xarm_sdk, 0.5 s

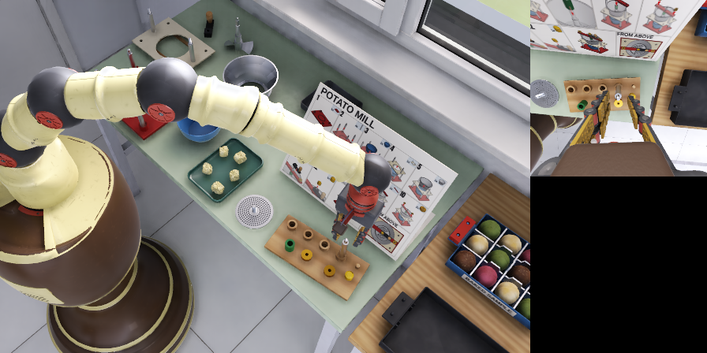R 162 -745 150, 0 1 -100, -28 -96 -1, 36. Base. Camera -400 -725 1254, 50 17 -85, 33 -94 0
arm.set_servo_cartesian([162.4, -745.1, 149.6, -179.4, 0.1, -16.4])
arm.set_gripper_position(230)
base.move(0.0, 0.0, 0.0)

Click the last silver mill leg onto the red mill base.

arm.set_servo_cartesian([163.1, -744.6, 91.8, -179.4, 0.1, -16.4])
base.move(0.2, 0.2, 0.0)
